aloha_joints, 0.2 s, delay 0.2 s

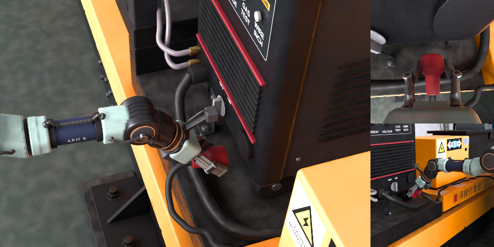R joints 21 31 56 1 -43 -2, 635 -236 554, 65 -23 -72, -33 -94 1, 54. Torso joints 16. Base. Camera 87 -861 1594, 40 53 -75, 81 -58 2
[0.361, 0.542, 0.982, 0.017, -0.758, -0.037, 0.56, 0.016, 0.000, 0.000, 0.000]

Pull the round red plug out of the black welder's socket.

[0.349, 0.603, 0.720, 0.001, -0.567, -0.002, 0.46, 0.016, 0.000, 0.000, 0.000]
